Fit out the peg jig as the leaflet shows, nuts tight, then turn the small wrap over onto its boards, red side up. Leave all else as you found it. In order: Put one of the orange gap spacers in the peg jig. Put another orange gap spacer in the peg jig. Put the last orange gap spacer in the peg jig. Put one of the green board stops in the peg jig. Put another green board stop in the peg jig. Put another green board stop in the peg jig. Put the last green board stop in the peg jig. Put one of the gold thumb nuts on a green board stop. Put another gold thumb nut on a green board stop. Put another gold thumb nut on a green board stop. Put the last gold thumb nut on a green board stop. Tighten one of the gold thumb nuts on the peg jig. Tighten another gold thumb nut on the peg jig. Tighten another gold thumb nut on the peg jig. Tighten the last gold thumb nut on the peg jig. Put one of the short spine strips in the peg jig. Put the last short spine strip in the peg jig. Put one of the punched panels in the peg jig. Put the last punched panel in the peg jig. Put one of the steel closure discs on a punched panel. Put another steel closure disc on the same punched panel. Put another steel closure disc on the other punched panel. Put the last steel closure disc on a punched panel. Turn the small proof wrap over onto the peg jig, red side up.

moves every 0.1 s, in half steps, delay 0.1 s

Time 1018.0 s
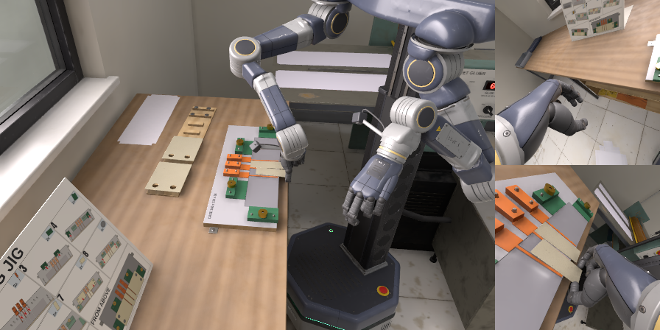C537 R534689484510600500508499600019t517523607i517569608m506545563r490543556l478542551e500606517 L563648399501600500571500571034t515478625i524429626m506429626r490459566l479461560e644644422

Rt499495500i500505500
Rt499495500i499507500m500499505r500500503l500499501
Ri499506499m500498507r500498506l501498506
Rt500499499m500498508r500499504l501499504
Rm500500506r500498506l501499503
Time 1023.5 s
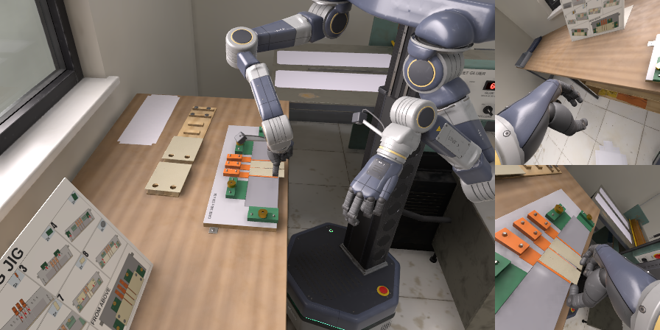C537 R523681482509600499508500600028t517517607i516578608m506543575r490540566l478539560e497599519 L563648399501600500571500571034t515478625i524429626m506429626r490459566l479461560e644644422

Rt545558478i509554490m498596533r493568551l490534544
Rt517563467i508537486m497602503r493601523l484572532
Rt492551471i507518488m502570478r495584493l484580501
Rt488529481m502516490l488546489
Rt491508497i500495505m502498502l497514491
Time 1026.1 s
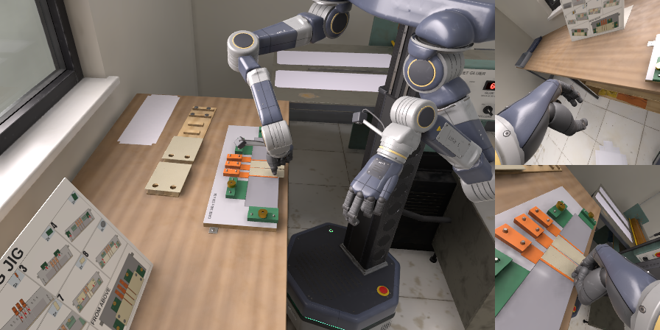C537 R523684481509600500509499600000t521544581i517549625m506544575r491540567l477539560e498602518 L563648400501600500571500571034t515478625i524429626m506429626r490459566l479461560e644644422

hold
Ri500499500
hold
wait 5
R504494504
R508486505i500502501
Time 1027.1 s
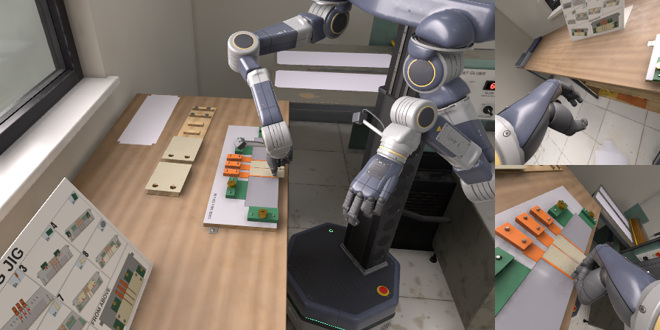C537 R523684481509600500509499600000t521544581i517547624m506544575r491540567l477539560e498602518 L563648399501600500571500571034t515478625i524429626m506429626r490459566l479461560e644644422

R523488508
R541494509e503496492
R547502510
R541508509
R524516506
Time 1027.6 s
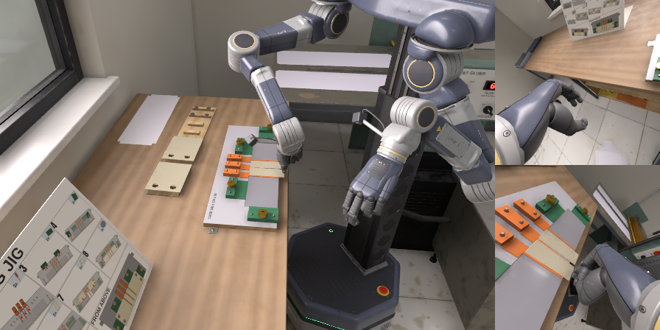C537 R532683482509600500509500600000t521544581i518548625m506544575r491540567l477539560e498602517 L563648399501600500571500571034t515478625i524429626m506429626r490459566l479461560e644644422

R506520504
R494514503
R492506503
R496500502
R498498498
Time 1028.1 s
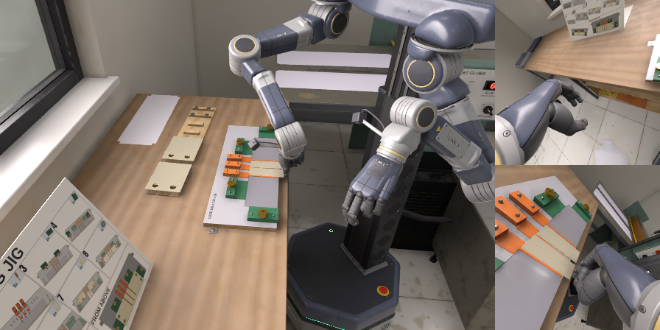C537 R533687483509600500509499600000t521544581i518548625m506544575r491540567l477539560e499604517 L563648399501600500571500571034t515478625i524429626m506429626r490459566l479461560e644644422

hold
R502500498
R506500498
R510498501
hold
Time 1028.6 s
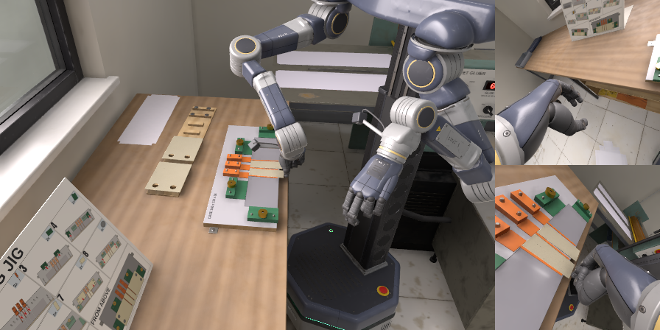C537 R533687482509600500509499600000t521544581i518548625m506544575r491540567l477539560e500604516 L563648399501600500571500571034t515478625i524429626m506429626r490459566l479461560e644644422

R504498502
hold
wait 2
R500480502
R500456504e492472503
R495432510e485458511
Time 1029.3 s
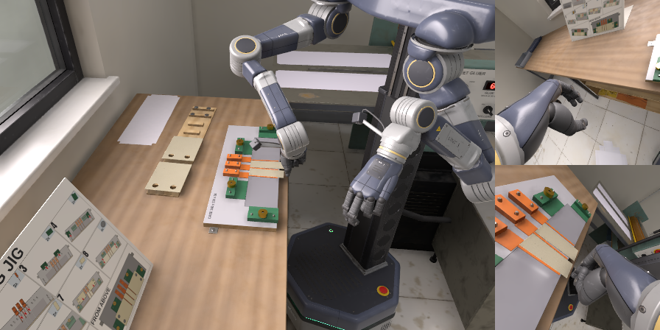C537 R534685482509600500509500600000t521544581i518548625m506544575r491540567l477539560e500604516 L563648399501600500571500571034t515478625i524429626m506429626r490459566l479461560e644644422

R489420517500506500500e480458524
R475434532502530500500e472468552
R462454547502552500500e465478581
R453468556502562502500e465484604
R451474562502566502500e475490610
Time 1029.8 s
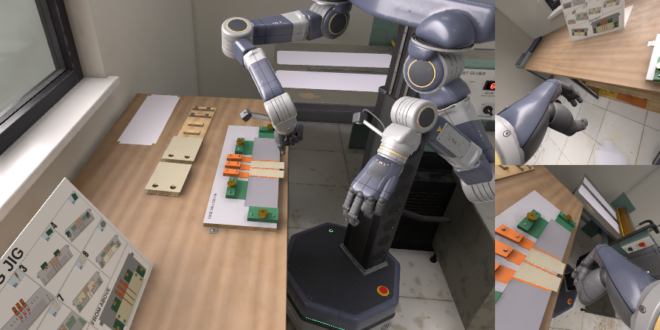C537 R528667488508600498530499595000t521544581i518548625m506544575r491540567l477539560e492594528 L563648399501600500571500571034t515478625i524429626m506429626r490459566l479461560e644644422

R451478564502566502500e485488615 Le502498502
R449478564502564502500e493482616
R449478564502564502500e505486615 Le498502494
R449476562502564502500e513486609
R449476564502564502500e522484604
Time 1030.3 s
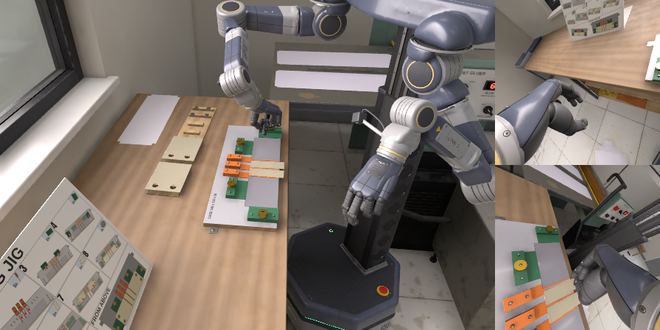C537 R513661505504600496581499559000t521544581i518548625m506544575r491540567l477539560e489590561 L563648400500600500571500571034t515478625i524429626m506429626r490459566l479461560e644644421

R449476564504564500500e530486599
R449478562504564500500e535486589
R449478562504564500500e539486583
R449476562502564500500e546486580
R449476560502564500500e546488570
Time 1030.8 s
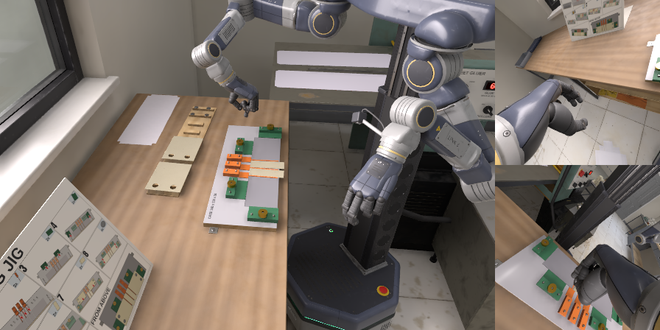C537 R498654523501600497600499500000t521544581i518548625m506544575r491540567l477539560e498585588 L563648400501600500571500571034t515478625i524429626m506429626r490459566l479461560e644644422

R451478558504560500500e543486558
R455480555504556500500e540486547
R467484541502542500500e531492535
R478488526502528500500e518496520
R489496513502514500500e509496509
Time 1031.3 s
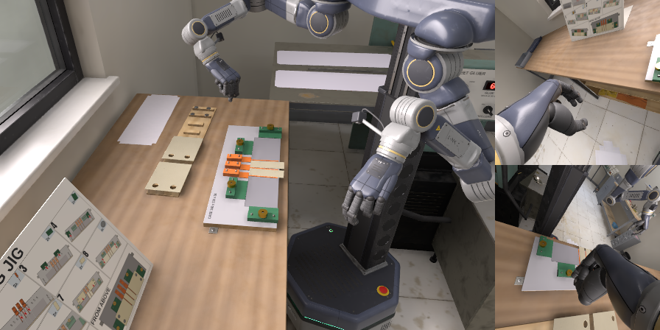C537 R485649538500600499585499448000t521544581i518548625m506544575r491540567l477539560e510582604 L563648400501600500571500571034t515478625i524429626m506429626r490459566l479461560e644644422

R500500504500504502500
hold
hold
R502498500
hold
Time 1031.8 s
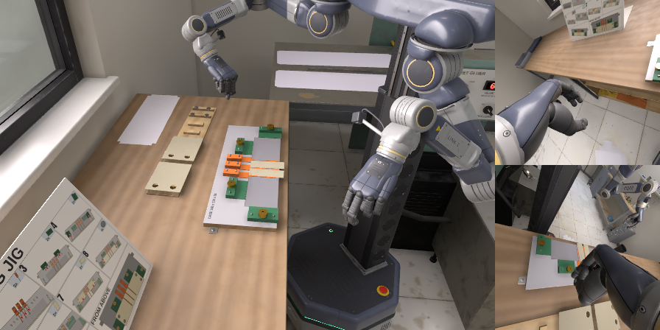C537 R484648539500600500582500443000t521544581i518548625m506544575r491540567l477539560e511582605 L563648400501600500571500571034t515478625i524429626m506429626r490459566l479461560e644644422

hold
R502498498
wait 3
Lt500501500i500498500m500501499
Lt500508501i498490501m500509494
Lt500520501i496477501m499520479
Lt500529500i495474500m500526461
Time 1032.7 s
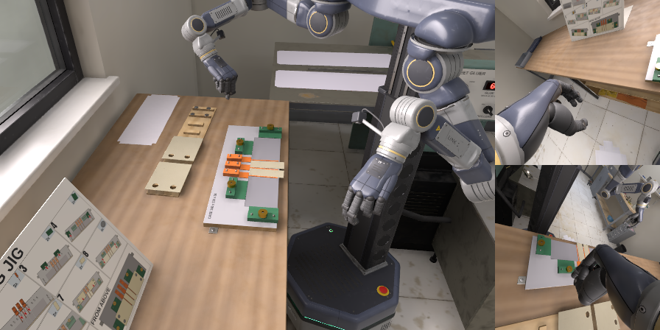C537 R484648539500600500582500443000t521544581i518548625m506544575r491540567l477539560e511581605 L563648400501600500571500571036t515479625i524426626m506431624r490459566l479461560e644644422

Lt500527498i494476497m501518457
Li494487497
Li496494498m500501490
Lm500500496
Lm500500498
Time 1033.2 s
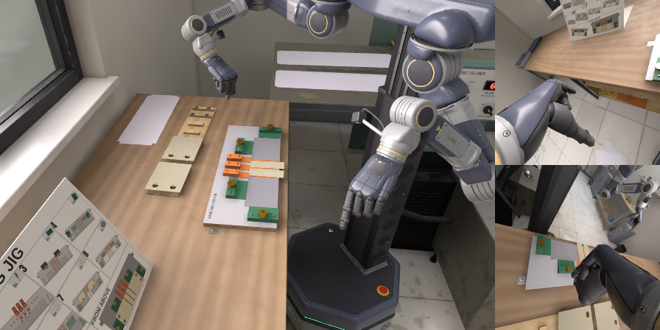C537 R484648539500600500582500443000t521544581i518548625m506544575r491540567l477539560e511582605 L563648400501600500571500571070t515511623i515395624m506457576r490459566l479461560e644644422

B500500496
B500500482
B499500465
R502500502 B499500451
B499500443
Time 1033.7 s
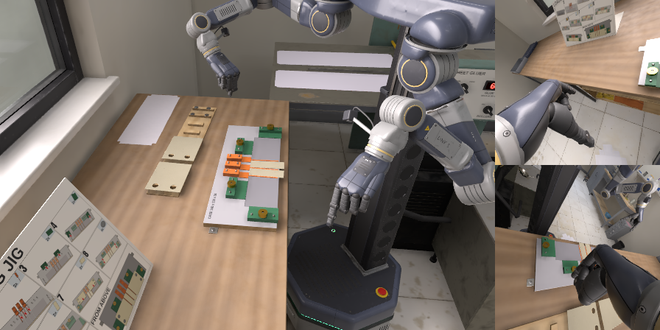C537 R486648548500600500577500437000t521544581i518548625m506544575r491540567l477539560e516581610 L554648403501600500576500565071t515512623i515396624m506457574r490459566l479461560e639644420

B499500441
B499500447
B499500460
B499500477
hold
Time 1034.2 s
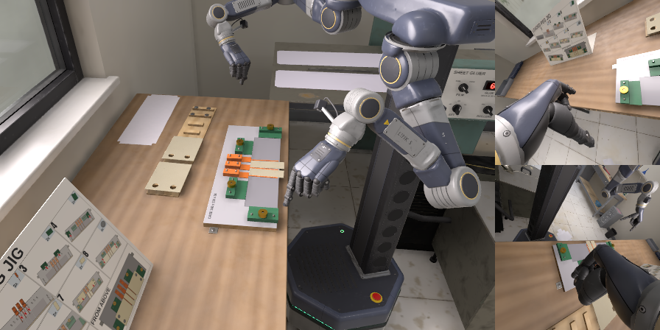C537 R496648571500600499564500423000t521544581i518548625m506544575r491540567l477539560e540582627 L535648415501600499587500549071t515512623i515396624m506457574r490459566l479461560e619644414

hold
hold
hold
hold
L489502515500504500500t500497501i500503501
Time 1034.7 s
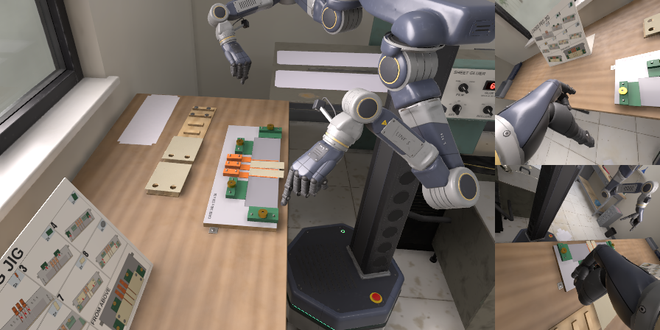C537 R496648570500600500564500423000t521544581i518548625m506544575r491540567l477539560e540582627 L535648415501600500587500549071t515512623i515396624m506457574r490459566l479461560e619644414

L471506532500506500500t500489501i500512501
L452512548500510500500i500512501
L439516563500514500500t500488500i500511497
L432516573500514500500t500491496i500510489
L430514574500514502500t500489490i501513482e407496482
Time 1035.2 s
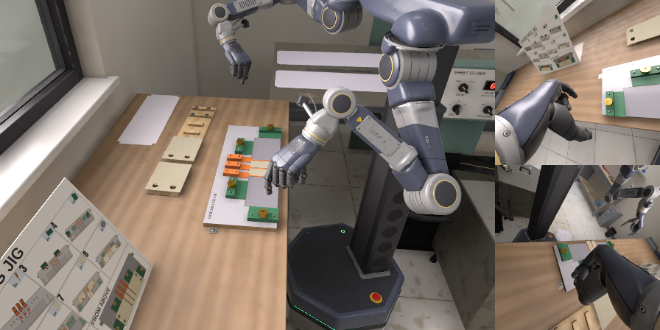C537 R496648570500600500564500423000t521544581i518548625m506544575r491540567l477539560e540582627 L520652430501600500592499540047t515497624i515413622m506457574r490459566l479461560e601644409

L428514574500516502500t501488483i501511485e409492488
L430516574500516502500t501491486i501503493e408492498
L430516574502516502500i500503499e411492507
L428516574502516502500t500496497i500502500e413490513
L428516574500516502500t499499501i500503499e416486519
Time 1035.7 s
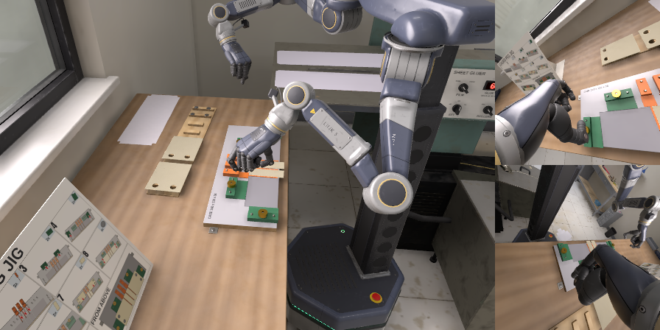C537 R496648570500600500564500423000t521544581i518548625m506544575r491540567l477539560e540582627 L502656449501600500596499527029t516484607i516424608m506457574r490459566l479461560e580642408

L430516573500514502500t500493499i501508498m500500498r500500498l500500498e420484524
L430514573502514502500t500498499i500501499m499500500r500500501l501500500e423482528
L428514574502516502500i500498500m500500501e425480532
L428514574502516502500m500500501l500500501e429478536
L428516572502516502500e432476541
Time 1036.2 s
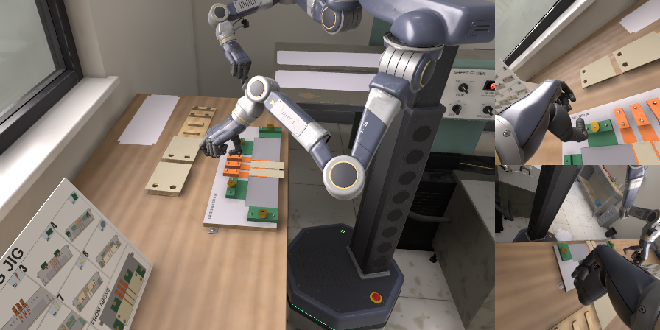C537 R496648570500600500564500423000t521544581i518548625m506544575r491540567l477539560e540582627 L479661472501600500599499511025t516481606i516425607m506457574r490460566l479461560e553636418

L428516572500516502500e436474545
L430514573500516502500e440474551
L428514570502516502500e445472554
L428514570502514502500e447468558
L428516570502516502500
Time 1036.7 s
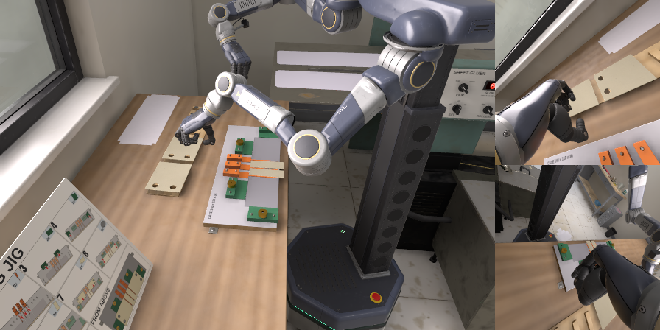C537 R496648571500600500564500423000t521544581i518548625m506544575r491540567l477539560e540581627 L460666491501600499600499498025t516481606i516425607m506456574r490459566l479461560e539630429

L430520569502516502500
L439538557502512504500
L454556542502510504500
L476558520
L494548502
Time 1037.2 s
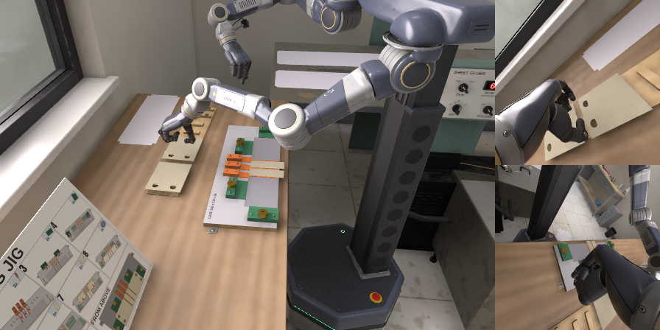C537 R496648571500600500564500423000t521544581i518548625m506544575r491540567l477539560e540581627 L444677508501600500599499486025t516481606i516425607m506456574r490459566l479461560e529624448

L500534494
L500520494
L502512496
L502510498
hold
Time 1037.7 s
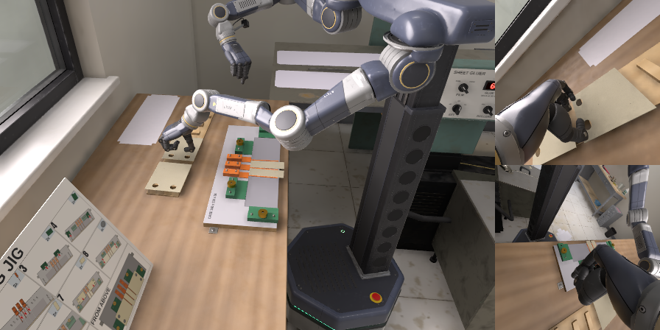C537 R496648571500600500564500423000t521544581i518548625m506544575r491540567l477539560e540581627 L444684507500600500599500486025t516481606i516425607m506456574r490459566l479461560e530626451

hold
hold
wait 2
L504498496
hold
hold
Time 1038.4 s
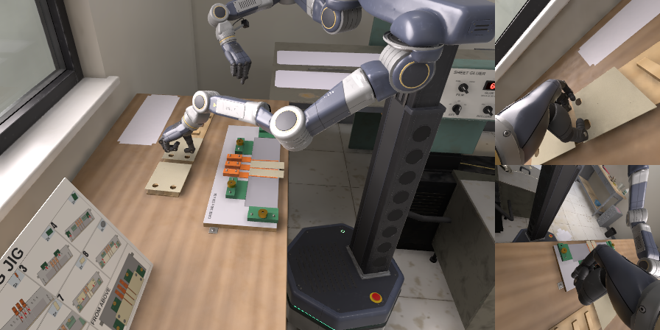C537 R496648571500600500564500423000t521544581i518548625m506544575r491540567l477539560e540581627 L444685507500600500599500486025t516481606i516425607m506456574r490459566l479461560e530627451

hold
L504506496500500498500
L504514496498500496500
L504516496
L504514498
L504514498
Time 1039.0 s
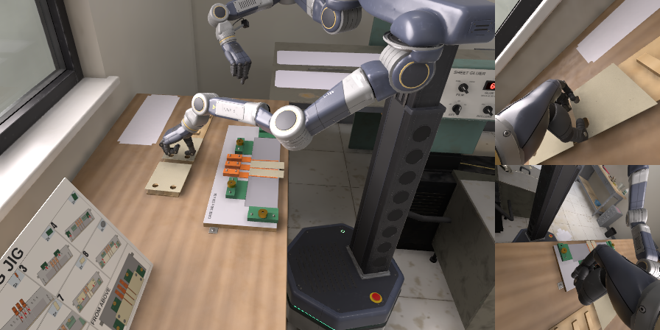C537 R496648571500600500564500423000t521544581i518548625m506544575r491540567l477539560e540581627 L444687507502600499599498486025t516481606i516425607m506456574r490459566l479461560e530627452

L502512500
L502506498
hold
hold
hold
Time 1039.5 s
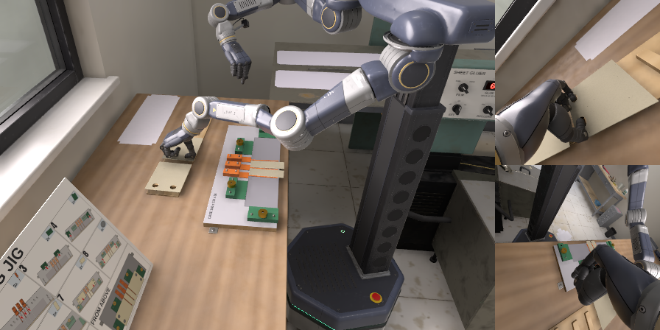C537 R496648571500600500564500423000t521544581i518548625m506544575r491540567l477539560e540581627 L444690507502600499599498486025t516481606i516425607m506456574r490459566l479461560e530628453

Lt501496500i500505500
hold
hold
Li500500501
Li500499500
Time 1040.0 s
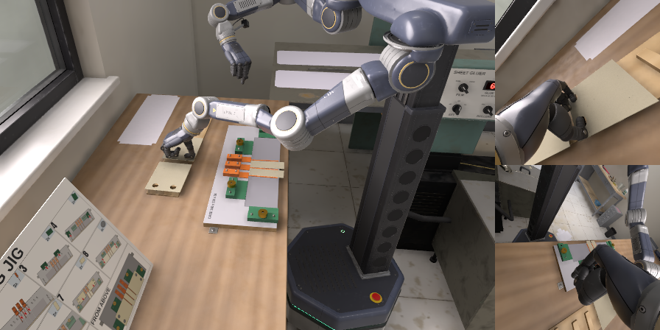C537 R496648571500600500564500423000t521544581i518548625m506544575r491540567l477539560e540581627 L444690507502600499599498486020t517478606i517429607m506456574r490459566l479461560e530628453

Lt500502500i500501500
Lt500502500i501503499m500500499r500500499l500500499
Lt500499500i501505499m500500497r500500497l501500497
L502496498i501505499
L504488498t500497499m500500497r500500497e492490497
L503486506t500496499i500504499m500500497r499500497l500500497
L505490516i500505499m500500497
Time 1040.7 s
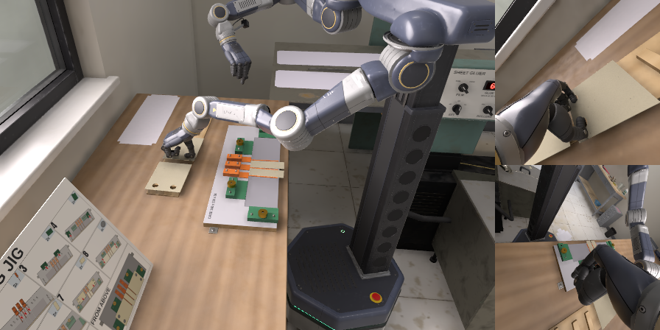C537 R496648571500600500564500423000t521544581i518548625m506544575r491540567l477539560e540581627 L444689507502600499599498486019t517478606i517431607m506456571r491460563l479461557e530627452

L506496527502500502500m500500497r500500497
L506496529t500496498m500500497r500499497l501499498
L506498521500500502500
L503498506m500500497r500499497l501499498
L504502500
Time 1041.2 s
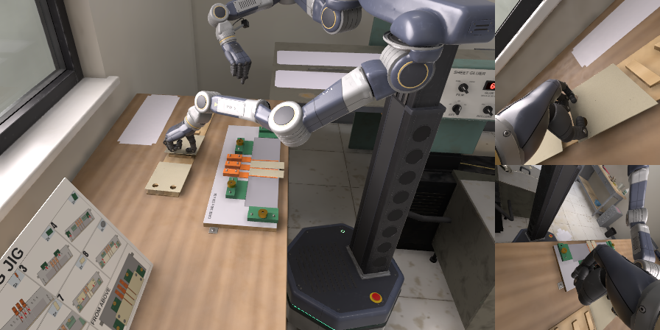C537 R496648571500600500564500423000t521544581i518548625m506544575r491540567l477539560e540581627 L445688513500600500599500486018t517477607i517431608m506456567r490459559l479460554e529626456

L504508498m500499497r500499498l500499498
L504510498
hold
Lt500497499r499499499l499499500
hold
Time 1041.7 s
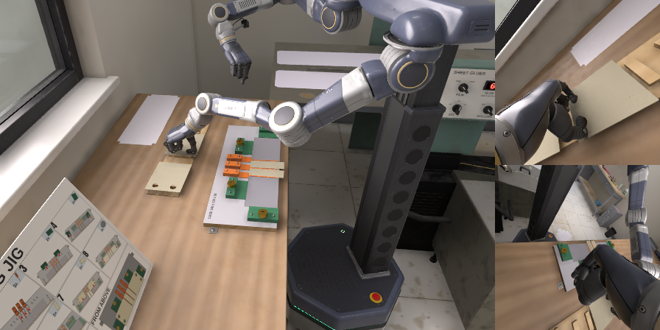C537 R496648571500600500564500423000t521544581i518548625m506544575r491540567l477539560e540581627 L445690513500600500599500486018t517476606i517431608m506455563r490458557l478459551e530627456

Lm500500501r500500501l500500501
L502498498t500499499i501502499r500500501
Lt500500499i500501500m500500499r501500500l501500500
L502496498t500502500i500498500m500500499r500500499
Lt499503500i499497500l500500499
Lt499504501i499495500
Lt499503500m500501503r500501502l500501501
Lm500500506r500503503l501501504
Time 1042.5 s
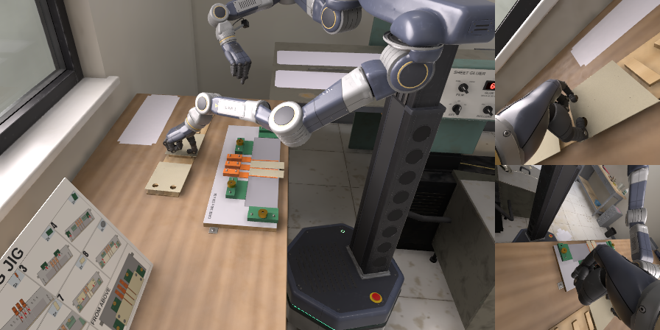C537 R496648571500600500564500423000t521544581i518548625m506544575r491540567l477539560e540581627 L445690513500600500599500486024t516480607i516427608m506455563r490458557l478459551e530627456

Lm500502507r500501506l500501503
Lm500501507r500501504l501501506
Lm500500505r500500503
L504502500500498500500m500499504r500500502
L504504500r500500502l500500502
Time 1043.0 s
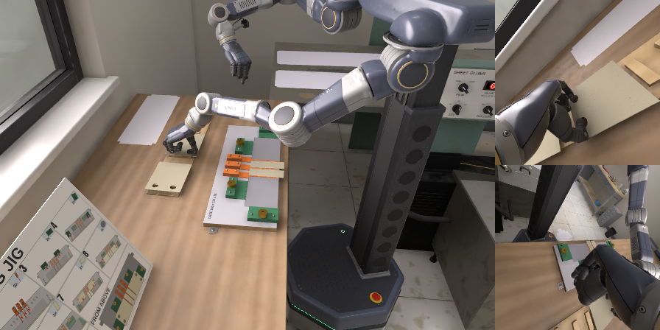C537 R496648571500600500564500423000t521544581i518548625m506544575r491540567l477539560e540581627 L445690513500600500599500486025t516481606i516426608m506457572r490460563l479461558e530626456

L502506500500498500500r500500502
L502508498t501500500r500500502
Lr500500502
hold
Lt502500501i500499500
hold
Lt501496500i500505500
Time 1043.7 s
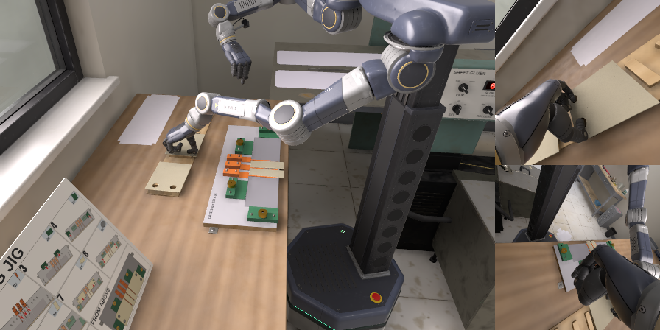C537 R496648571500600500564500423000t521544581i518548625m506544575r491540567l477539560e540581627 L445690513500600500599499487025t516481606i516426607m506456574r490460566l479460559e529626458

hold
Lt501496500
Li501505500
Li500499500
Lt501500500i500501499
Lt500497499i500503498m500500499r500500498l500500499
Lm500500497r500500497l500500498
L504504498i500504500
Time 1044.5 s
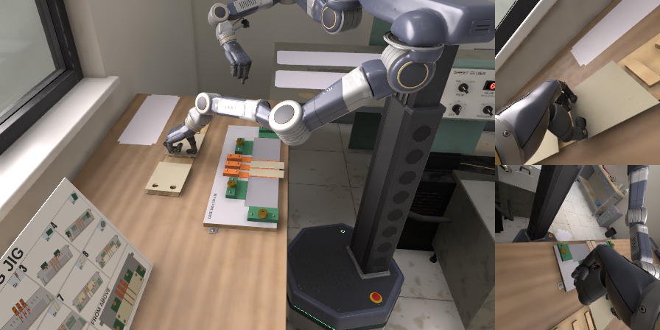C537 R496648571500600500564500423000t521544581i518548625m506544575r491540567l477539560e540581627 L445690513501600500599499487019t516478606i517431607m506456574r490460565l479460559e529626458

L504500498m500500497r500500498l500500498
L502494498i501505499m500500497r500499498l501500498
L502484498
L502476496
L504474496
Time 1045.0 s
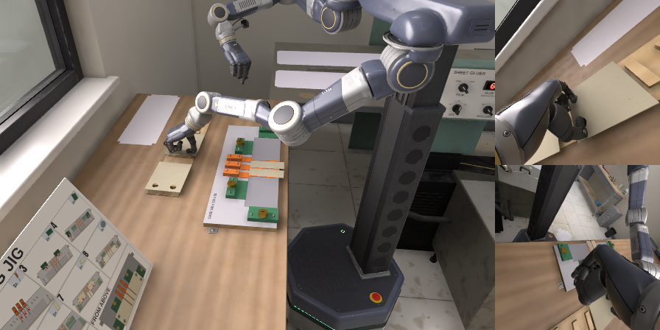C537 R496648571500600500564500423000t521544581i518548625m506544575r491540567l477539560e540581627 L445689513500600500599499487019t516477606i517431608m506456569r490459562l479460556e529626457

L504476498
L502478498
L502482498t500497499m500500499r500499499l500499499
hold
hold
